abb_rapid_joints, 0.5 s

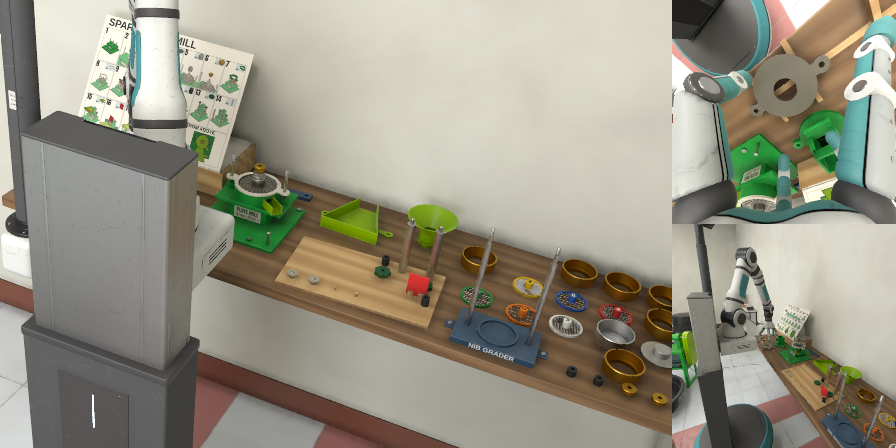R joints -36 15 134 -1 31 37, 364 216 101, 1 -1 -100, 100 -2 1, 119, tips 0 -68 146, 109 -35 133, 40 54 147, -40 55 147, -111 -36 131. Torso joints 703. Base. Camera -1106 -655 1119, 82 22 -53, 34 -93 13
MoveAbsJ [-35.5,15.2,134.0,-0.8,30.6,37.5], vmax, fine, tool0;
g_MoveTo 118.9;
Set_thumb [0.0,-67.6,146.3];
Set_index [109.0,-35.0,132.8];
Set_middle [39.6,54.4,146.9];
Set_ring [-39.6,54.6,146.5];
Set_little [-111.4,-36.1,130.6];
Set_torso [703.3];
Set_base [0.0,0.0,0.0];

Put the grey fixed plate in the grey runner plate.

MoveAbsJ [-37.6,17.5,134.3,0.1,27.9,38.8], vmax, fine, tool0;
g_MoveTo 119.1;
Set_thumb [0.0,-68.4,146.3];
Set_index [113.1,-36.7,128.4];
Set_middle [39.7,54.8,146.8];
Set_ring [-39.8,55.0,146.5];
Set_little [-113.0,-36.6,129.5];
Set_base [0.1,-0.1,0.0];
